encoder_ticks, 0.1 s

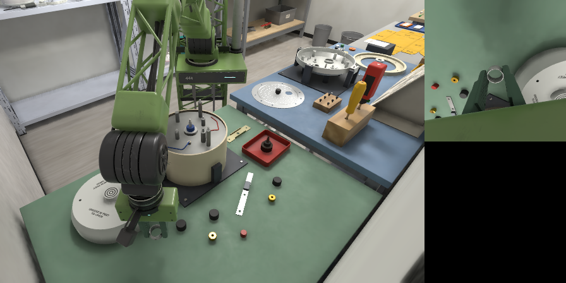R joints 7 54 70 0 56 -3, 1048 -122 53, 0 0 -100, -6 -100 0, 30. Torso joints 568. Base. Camera 1347 -14 585, -75 4 -66, 5 100 0
2128,2662,2839,2047,2689,2010,30,568,0,0,2048

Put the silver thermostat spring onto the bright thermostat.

2128,2636,2815,2048,2741,2010,25,568,0,0,2048
